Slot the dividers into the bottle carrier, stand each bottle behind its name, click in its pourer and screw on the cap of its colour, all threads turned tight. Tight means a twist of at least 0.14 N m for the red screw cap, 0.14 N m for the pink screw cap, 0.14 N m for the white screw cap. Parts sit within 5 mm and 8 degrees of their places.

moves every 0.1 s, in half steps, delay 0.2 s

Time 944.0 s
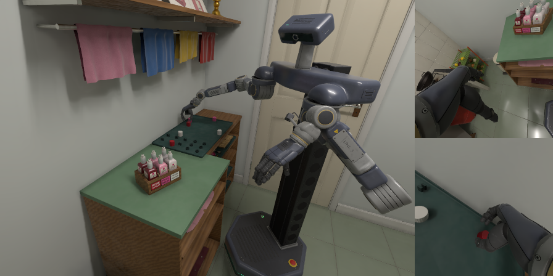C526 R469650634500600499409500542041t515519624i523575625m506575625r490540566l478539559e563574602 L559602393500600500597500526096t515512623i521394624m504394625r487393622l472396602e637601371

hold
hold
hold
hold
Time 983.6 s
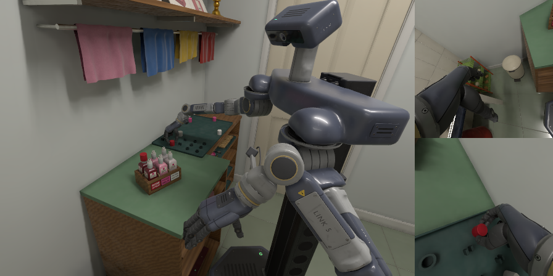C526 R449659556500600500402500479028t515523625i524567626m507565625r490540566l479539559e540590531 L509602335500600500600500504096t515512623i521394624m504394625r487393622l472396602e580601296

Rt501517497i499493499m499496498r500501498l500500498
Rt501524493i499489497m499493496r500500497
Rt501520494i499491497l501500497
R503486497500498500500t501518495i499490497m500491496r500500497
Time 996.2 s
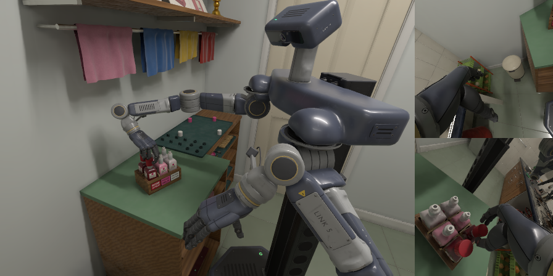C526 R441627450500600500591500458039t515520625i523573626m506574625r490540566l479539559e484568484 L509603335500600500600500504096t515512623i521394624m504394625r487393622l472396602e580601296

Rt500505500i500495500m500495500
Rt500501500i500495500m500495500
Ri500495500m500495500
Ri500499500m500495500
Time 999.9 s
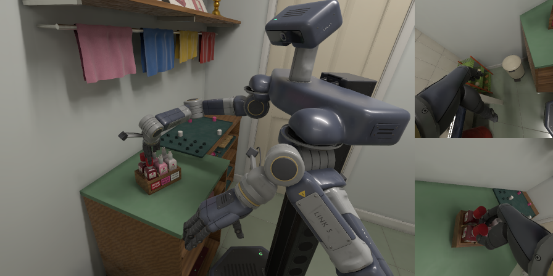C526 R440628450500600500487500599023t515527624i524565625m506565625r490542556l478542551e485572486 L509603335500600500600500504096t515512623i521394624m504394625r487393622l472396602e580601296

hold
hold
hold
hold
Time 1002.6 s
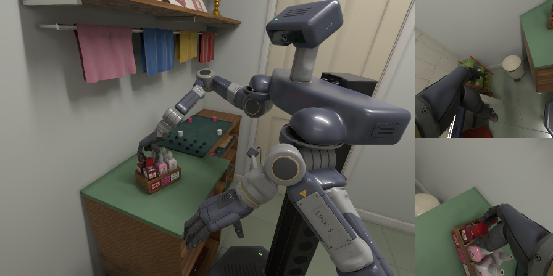C526 R441628450501600501400501497039t515520624i523574625m506574625r490540566l478539560e505550517 L508603335500600500600500504096t515512623i521394624m504394625r487393622l472396602e580601296

R502498501499442502500m500498499
R500496500499444502500
R500498500500442500500
R499500502500442500500e504550511
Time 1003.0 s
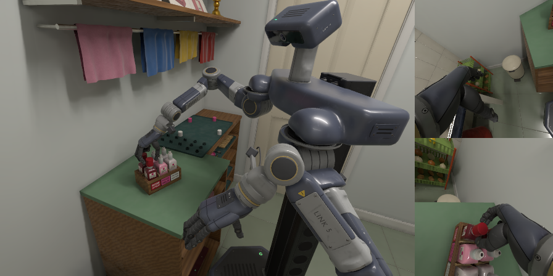C526 R441628450500600501413501450040t515520624i524574625m507574625r490540566l478539560e511551521 L509603335500600500600500504096t515512623i521394624m504394625r487393622l472396602e580601296

R502500501499440502500
R503498500500432500500
R503498500500422500500e474560479
R503500500500412500500
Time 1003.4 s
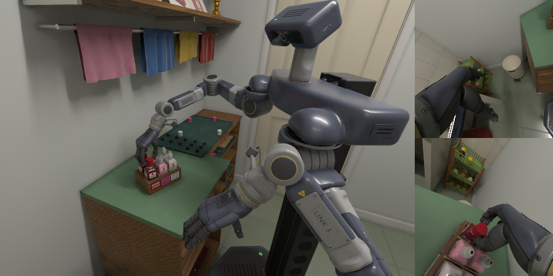C526 R440628451500600500443500418039t515520624i524574625m507574625r490540566l478539560e510564522 L508603335500600500600500504096t515512623i521394624m504394625r487393622l472396602e580601296

R500500500502402501500e441528442
R500500500502396501500
R503500500500396500500e429502412
R504500501500396500500
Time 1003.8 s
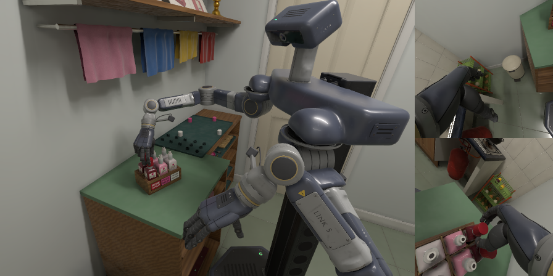C526 R440628451500600500518500402039t515520624i524574625m507574625r490540566l478539560e499571511 L508603335500600500600500504096t515512623i521394624m504394625r487393622l472396602e580601296

R502498501502394501500e436484389
R502496501502410501500
R502496501503452500500
hold
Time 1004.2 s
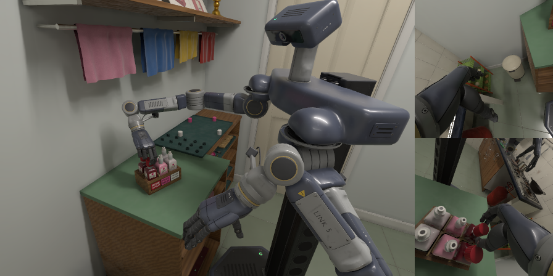C526 R440628450500600499576499435039t515520624i524574625m507574625r490540566l478539560e487569490 L508603335500600500600500504096t515512623i521394624m504394625r487393622l472396602e580601296

hold
hold
hold
Rt500505500i500495500m500495500
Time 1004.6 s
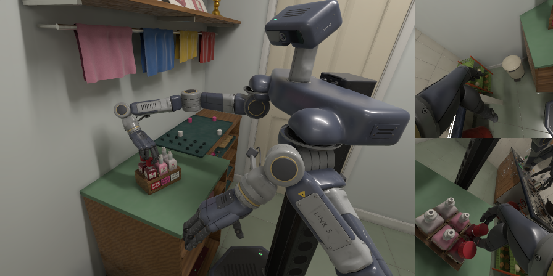C526 R440628450500600500584500445039t515520624i524574625m507574625r490540566l478539560e486569488 L509603335500600500600500504096t515512623i521394624m504394625r487393622l472396602e580601296

hold
Rt500505500i500495500m500495500
Rt500504500i500495500m499500500
Rt500504500i500495500m500501500
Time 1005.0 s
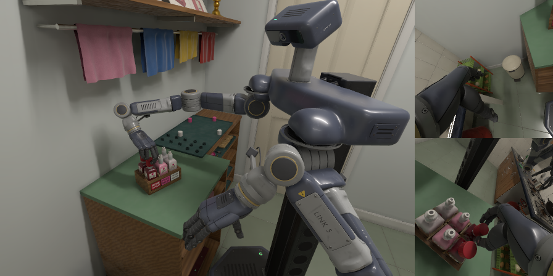C526 R440628450500600500584500445031t515524624i524570625m507570625r490540566l478539560e486569488 L508603335500600500600500504096t515512623i521394624m504394625r487393622l472396602e580601296

Rt500501500i500498500
Rt501506498i499497499m500496499r500500499l501500499
Rt502514496i498493498m500492498r500500497l501500497
Rt502522493i498489497m499488496
Rt501516496i499491498m500492498r500500497l501500497
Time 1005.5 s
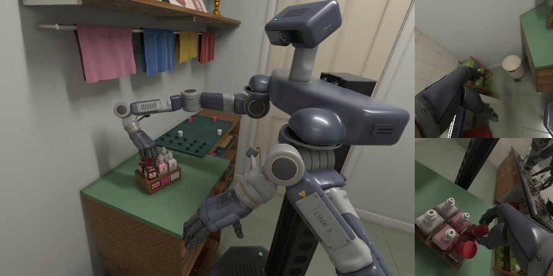C526 R440628450500600500584500445026t515527624i524568625m506569625r490540566l479539559e486569488 L509603335500600500600500504096t515512623i521394624m504394625r487393622l472396602e580601296

Rt501516496m500491498r500500497l501501497
hold
Rm500491497r500500497l500500498e503516497
R502500501499504502500r500500497l500500498
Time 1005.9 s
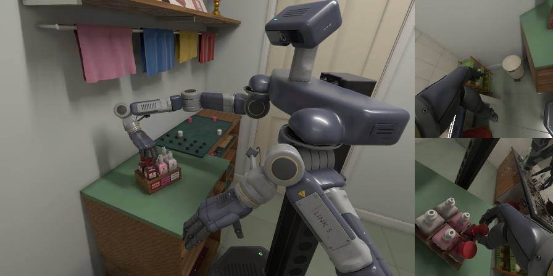C526 R440628450500600500584500445024t515528624i524567625m506568625r490540561l479540555e486569488 L509603335500600500600500504096t515512623i521394624m504394625r487393622l472396602e580601296

R503500503500540500500
R503500503502580501500r500501497l500501498
R503500503500600500500t502519494i498491497m499490496
R503500503499606502500t503521493i498489497m499489496l500501499
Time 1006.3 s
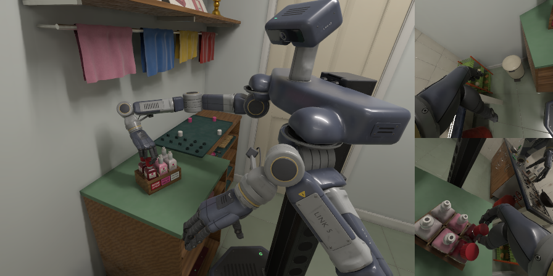C526 R440628450500600501564501423024t514528624i524566625m507568625r490540558l479540553e490574497 L508603335500600500600500504096t515512623i521394624m504394625r487393622l472396602e581601297

R502500501499606502500t503524492m499488496r499501499l500501499
R502500501499606502500i498489497e571516575
R500500500499602502500i498488496r500501499l500501499
R502500501499596502500m500488495r500502499
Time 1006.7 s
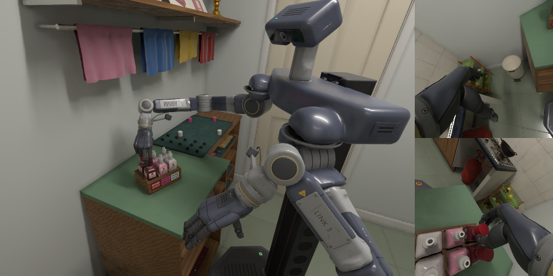C526 R441628450500600501490501401024t515528624i524566625m506568625r490542556l478541551e505580516 L509603335500600500600500504096t515512623i521394624m504394625r487393622l472396602e580601296

R502500501499588502500e536472535
R502500501500582500500t502521493i498490497m500489496e519470521
R503500500498580499500t502523492i498489497m499488496e511508506
R503500500498582499500t502517495i499492498m500491497e504558488
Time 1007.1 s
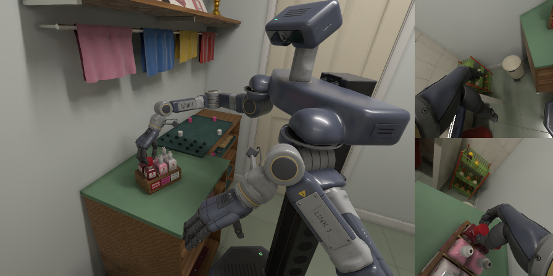C526 R441628450500600501425501434024t515528624i524566625m506568625r490543556l478542550e514575524 L509603335500600500600500504096t515512623i521394624m504394625r487393622l472396602e580601296

R500500500500588500500t502518494i499491497e492588465
R499500502502596501500t502521493i498490497m500489496
R500500503502604501500t503524492i498489496m499488495
R502500501500606500500i498489497
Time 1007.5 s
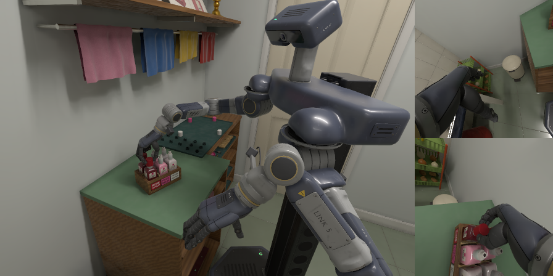C526 R441628450501600500401501487024t514528624i524566625m507568625r490543556l478542550e512589518 L508603335500600500600500504096t515512623i521394624m504394625r487393622l472396602e580601296

R502500501500606500500t502520494i498490497m500490496e431498426
R502500504501606498500t502516495i499492498m500492497
R502500504503606500500e442502412
R503500505503592500500t502518495m499491497e454488427
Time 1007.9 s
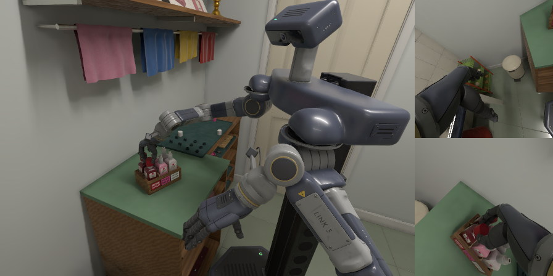C526 R440628450500600499421501562024t514528624i524566625m507568625r490543556l478542550e498590502 L508603335500600500600500504096t515512623i521394624m504394625r487393622l472396602e580601296

R505500504500572500500t502517495m499492497e458450456
R505500504500560500500i498493498e463426473
R503500505500556500500t504519495i498492498m499490497e467422471
R503500505498556499500t506521493i497490497m500489496e474432469
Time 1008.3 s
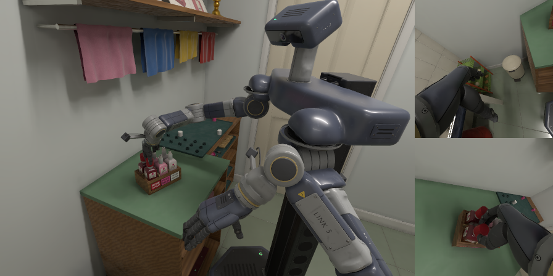C526 R440628450500600500469500595024t512528624i525566625m506568625r490543556l478542550e489581491 L508603335500600500600500504096t515512623i521394624m504394625r487393622l472396602e580601296

R503498505498556499500t508524493i497489497m500488496e479448465
R505498504500540500500t509524492e487466474
R505498504500518500500
Rt511524492
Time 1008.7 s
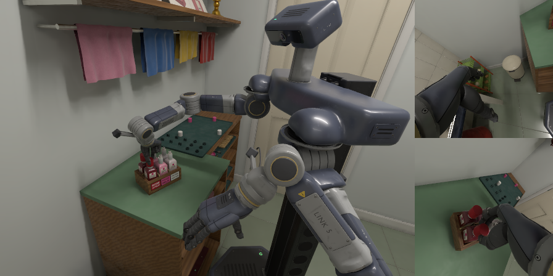C526 R440628450499600501507499600023t510528624i524565625m506568625r490543556l478542550e485570484 L508603335500600500600500504096t515512623i521394624m504394625r487393622l472396602e580601296

hold
hold
R505500504498488499500e499482504
R505500504498468499500t512524491m499488495e503460518
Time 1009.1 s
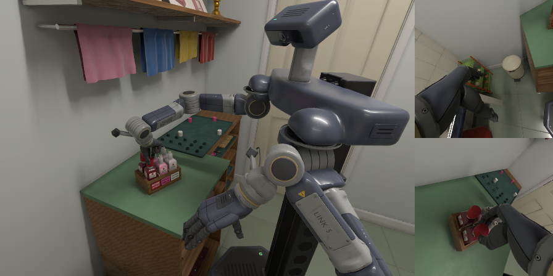C526 R440628450499600500508500600023t510528624i524565625m506568625r490543556l478542550e484570484 L508603335500600500600500504096t515512623i521394624m504394625r487393622l472396602e580601296

R505498504498454499500e508450525
R505500504498450499500
R502500504500452500500t507524492i498487496m500490496e512478530
R502498504500452500500t503523492
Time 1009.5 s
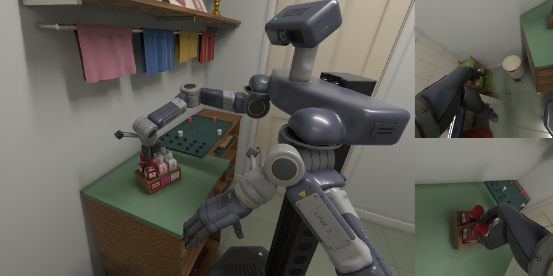C526 R441628450500600500473500596023t519528624i524567625m505566624r490543556l478542550e486561489 L509603335500600500600500504096t515512623i521394624m504394625r487393622l472396602e580601296

R503498503500464500500t500520494i498487496m500493497
R503500500500484500500t499516496i498489497m501495499
Rt498516496
Rm501495498
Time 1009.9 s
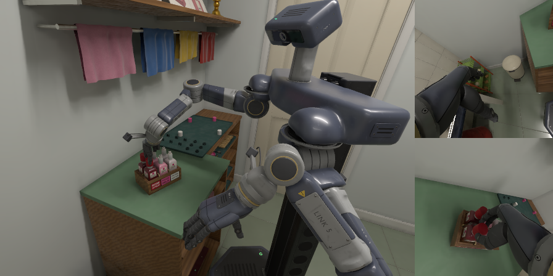C526 R441628450500600500454500589024t519528624i523567625m505565624r490543556l478542550e488559494 L508603335500600500600500504096t515512623i521394624m504394625r487393622l472396602e580601296

Rt499518495
Rt499509498i499495499m500497499
Rt501500500i500501500m500500501
Rt500498500i500502500m500501500
Rt500497500i500502500m500503500
R502500501t500496500i500503500m500504500
Rt499493500i500506500m500508500r500498502l500499502
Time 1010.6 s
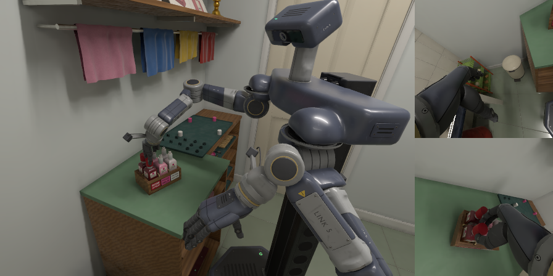C526 R441628450500600500454500589028t519526625i523570626m506567625r490543556l478542550e488559493 L509603335500600500600500504096t515512623i521394624m504394625r487393622l472396602e580601296

Rt498494500r500499504l500499503
Rt497496500i500503500r500498507l501498506
Rm500501500l500499504
Rt498500500r500500504l500500502
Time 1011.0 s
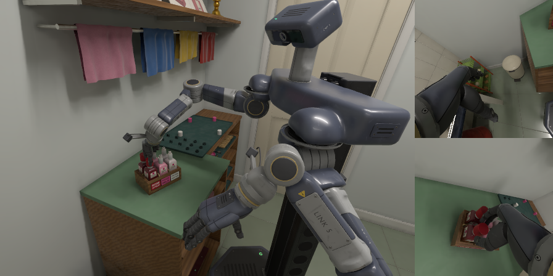C526 R441628450500600500454500589041t518519625i523575626m506575625r490542559l478541553e488559493 L509603335500600500600500504096t515512623i521394624m504394625r487393622l472396602e580601296

R502484504r500500502l500500502
R504462508r500500502e505476507
R505444529500498500500e517462527
R509438559498496499500r500500502l501500502e534458553
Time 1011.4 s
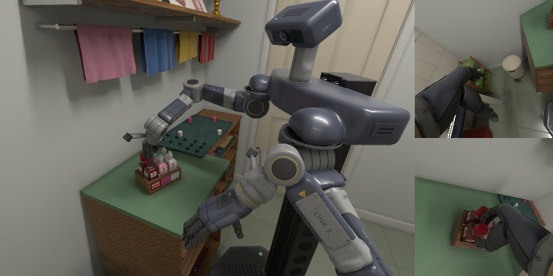C526 R441626450500600500454500589042t515519625i523575626m506575625r490541564l478540557e488557494 L508603335500600500600500504096t515512623i521394624m504394625r487393622l472396602e580601296

R513454585498496499500r500499501e546468568
R516482601500496500500r500499501e557480576
R516506608500494500500l500499501e562494576
R514522607500494500500e564502570
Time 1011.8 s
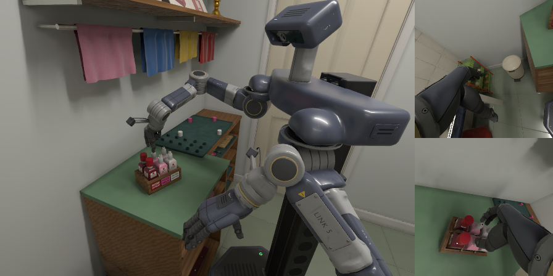C526 R443615464500600500452500588041t515519625i523575626m506575625r490540566l479540559e498549508 L509603335500600500600500504096t515512623i521394624m504394625r487393622l472396602e580601296

R515528605500494500500e568506565
R517530603500494500500e569510558
R517530603500494500500e568510550
R515530605500494500500e567512544
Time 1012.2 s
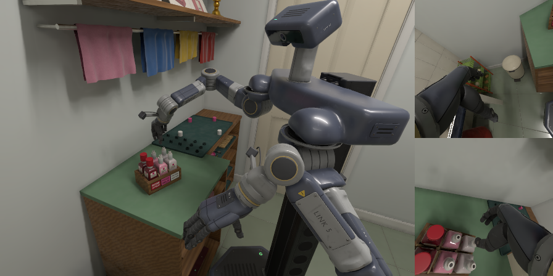C526 R445620488500600500448501585041t515519625i523575626m506575625r490540566l478539560e513550523 L508603335500600500600500504096t515512623i521394624m504394625r487393622l472396602e580601296

R514530604502496501500e565510537
R517532603502496501500e565512532
R515530602500494500500e563516527
R514528604500494500500e555514521
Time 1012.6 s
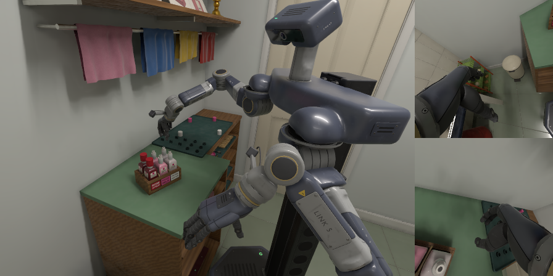C526 R448627511500600500444500583041t515519625i523575626m506575625r490540566l478539560e528553532 L509603335500600500600500504096t515512623i521394624m504394625r487393622l472396602e580601296

R517530603500496500500e549512516
R517530603500496500500e546516514
R515530602500494503500e538518510
R515530602500494503500
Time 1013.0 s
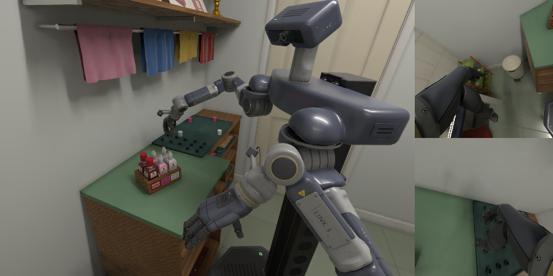C526 R452635537501600499440501580041t515519625i523575626m506575625r490540566l478539560e539556536 L509603335500600500600500504096t515512623i521394624m504394625r487393622l472396602e580601296

R515530602502494501500
R515528602e515526504
R515530602500496500500e506524502
R515530605500494500500
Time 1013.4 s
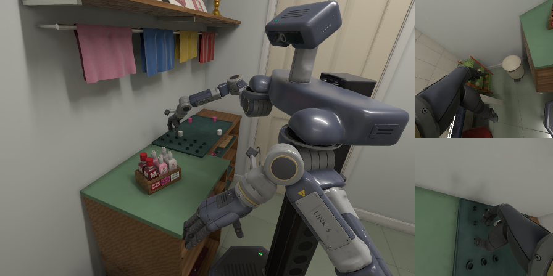C526 R454641557501600500437501578041t515519625i523575626m506575625r490540566l478539560e545562537 L509602335500600500600500504096t515512623i521394624m504394625r487393622l472396602e580601296

R517528603502494501500
R514528601502494501500
R512524587
R511518566502496501500
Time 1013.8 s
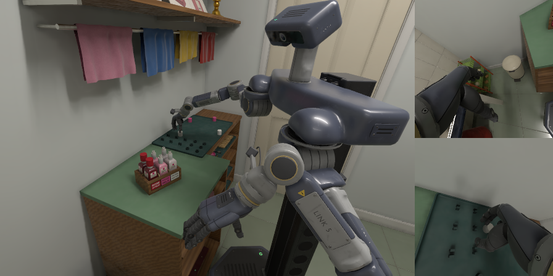C526 R457648580501600499434501575041t515519625i523575626m506575625r490540566l478539560e544571537 L509602335500600500600500504096t515512623i521394624m504394625r487393622l472396602e580601296

R507510539e482518493
hold
R502496501
hold
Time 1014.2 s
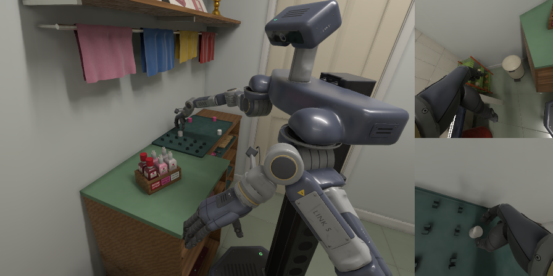C526 R459652593500600499433501574041t515519625i523575626m506575625r490540566l478539560e541576535 L508602335500600500600500504096t515512623i521394624m504394625r487393622l472396602e580601296

hold
hold
hold
R501498496
hold
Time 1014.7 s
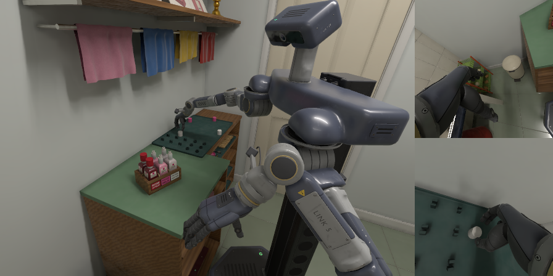C526 R459652593500600500433500574041t515519625i523575626m506575625r490540566l478539560e541576535 L509602335500600500600500504096t515512623i521394624m504394625r487393622l472396602e580601296

hold
R503500500
R503512500
R503526500
R503532500
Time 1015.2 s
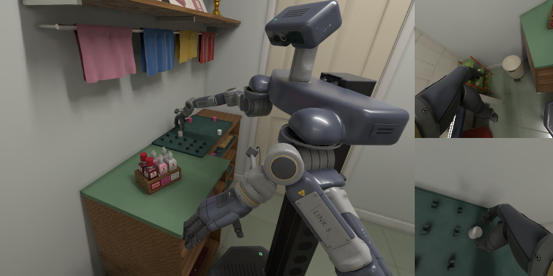C526 R459653593500600500433500574041t515519625i523575626m506575625r490540566l478539560e540577535 L509602335500600500600500504096t515512623i521394624m504394625r487393622l472396602e580601296

R500528500
R501516498
hold
R503498500501500498500
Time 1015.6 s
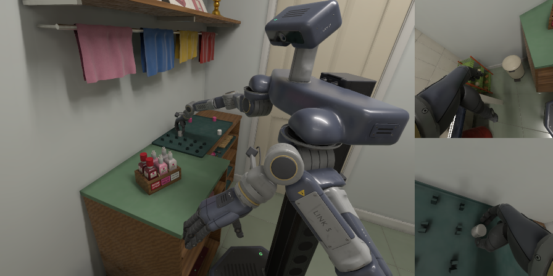C526 R459659593500600500433500574041t515519625i523575626m506575625r490540566l478539560e539581534 L508602335500600500600500504096t515512623i521394624m504394625r487393622l472396602e580601296

hold
hold
Rt500505500i500495500m500496500
Ri500494500m500495500
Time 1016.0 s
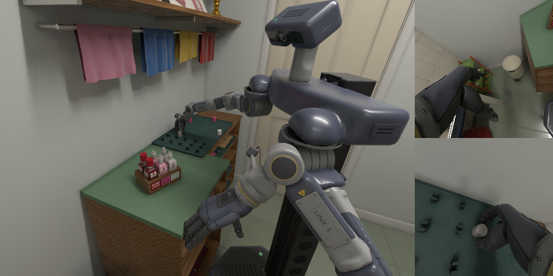C526 R459659593501600500433501574041t515519625i523575626m506575625r490540566l478539560e538581534 L509602335500600500600500504096t515512623i521394624m504394625r487393622l472396602e580601296

Rt500505500i500494500
Rt500505500i500494500m501495500
Rt500504500i500494500m501495500
Rt500501500i500496500m500495500
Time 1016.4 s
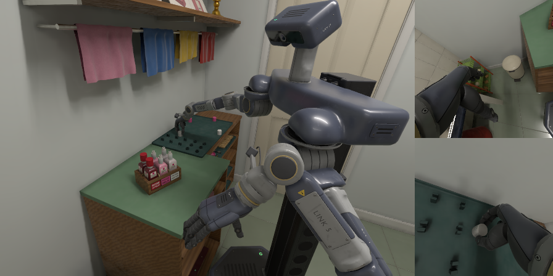C526 R459659593501600500433501574030t515524625i523568626m506570625r490540566l478539560e538581534 L509602335500600500600500504096t515512623i521394624m504394625r487393622l472396602e580601296

Rt500499499i500499499m500495500
Rm500495500
Rt500503500i500497500m500500499
Rt501514498i499493499m500497499r500500499l501501498
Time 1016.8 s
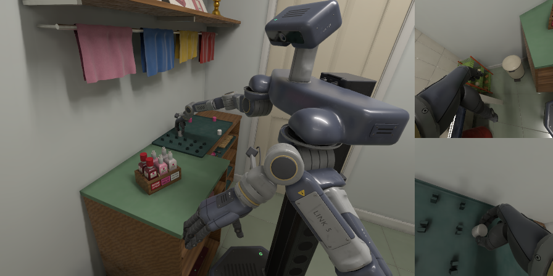C526 R459659593501600500433500574028t515522624i524566625m507564626r490540566l478539560e538581534 L508602335500600500600500504096t515512623i521394624m504394625r487393622l472396602e580601296

Rt502522495i499489497m499494497r500500497
Rm499492497l501500497
R503496497i498489497m499491497r500500497l501500497
R502478491500494500500t502520495i498488497m500491497r500500497
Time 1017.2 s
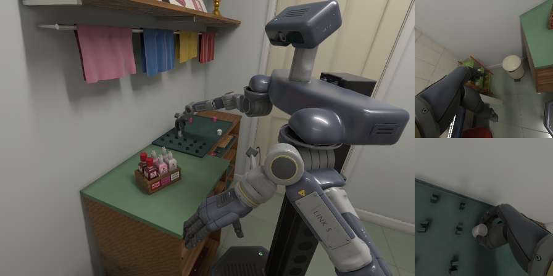C526 R459659593501600500433500574024t515526624i524565626m506565625r490540564l479539558e538581534 L509602335500600500600500504096t515512623i521394624m504394625r487393622l472396602e580601296

R501458483500486500500r500500497l500500498
R498444458499466502500t502521494r500500497l500500498
R497438431499446502500i498488496r500500497l500500498e554476513
R497444415500434500500t502523493i498487496m500490496l500501498
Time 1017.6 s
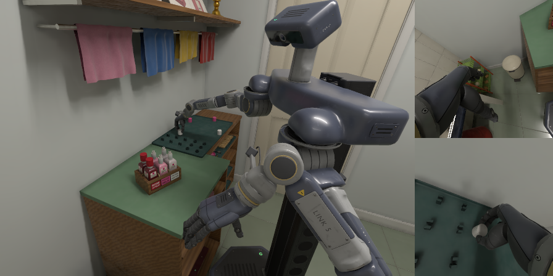C526 R458650586501600500420501560024t515526625i524565626m506564625r490540560l479539554e544578536 L508602335500600500600500504096t515512623i521394624m504394625r487393622l472396602e580601296

R496454409500428500500t502525491i498486495m500489495r500501498l500501498
R494464405499426502500t503527491i497485495
R493468407499426502500i497485495m499488495r500501498l500501499e511510499
R494468408498428499500r500501499l500501499
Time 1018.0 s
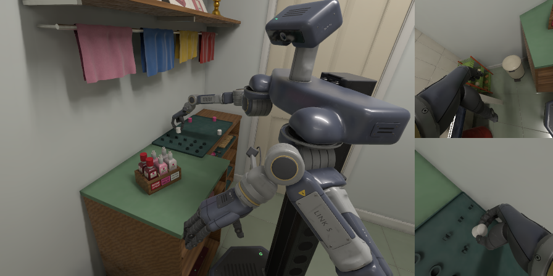C526 R457641567500600501401500511023t515526624i524564626m507564625r490541558l479540552e553577537 L509603335500600500600500504096t515512623i521394624m504394625r487393622l472396602e580601296

R496466407498428499500
R494466405497426500500r499501499l500501499
R494468405499426502500e467496499
R494468405500426500500e460488499
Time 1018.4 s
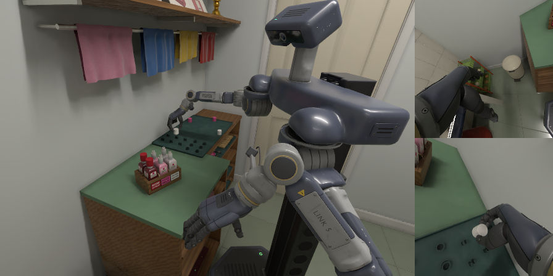C526 R456635549500600501407501463023t515526624i524564626m506564625r490541557l478542551e551578536 L509602335500600500600500504096t515512623i521394624m504394625r487393622l472396602e580601296

R496468407498426499500m500489496r500502499e453490495
R494468408498428499500e444488493
R494468408498428499500e439484489
R494468408498428499500e434482486
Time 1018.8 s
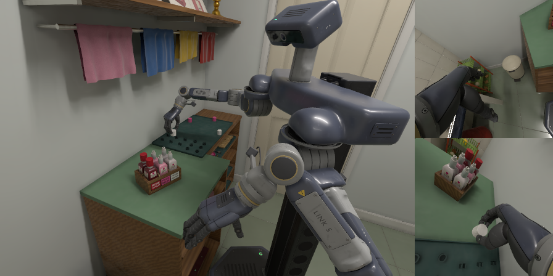C526 R455628529500600501441501419023t515526624i524564626m506564625r490543556l478542551e542576536 L508602335500600500600500504096t515512623i521394624m504394625r487393622l472396602e580601296

R494468408498428499500e428482481
R496466409498428499500e428482475
R496468409500428500500e424482470
R496470409500428500500e422484463
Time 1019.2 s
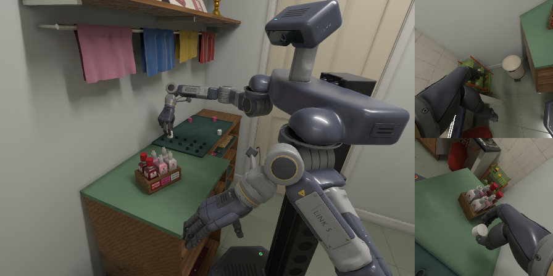C526 R453620506500600500499500400023t515526624i524564626m507564625r490543555l478542551e527572532 L508602335500600500600500504096t515512623i521394624m504394625r487393622l472396602e580601296

R494472408498430499500e423482456
R496478409498430499500e425482450
R497490415500434500500e426488445
R497508436500450500500e447498454
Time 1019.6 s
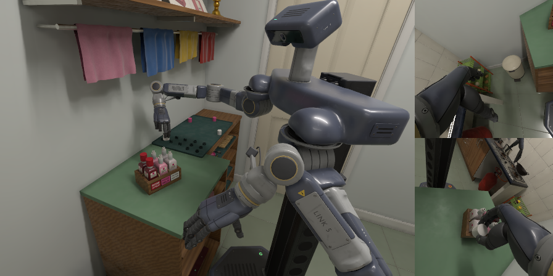C526 R452616489500600500546500411023t515526624i524564626m507564625r490543555l478542551e511568522 L508603335500600500600500504096t515512623i521394624m504394625r487393622l472396602e580601296

R500522462500470500500
R501518486500486500500
hold
hold
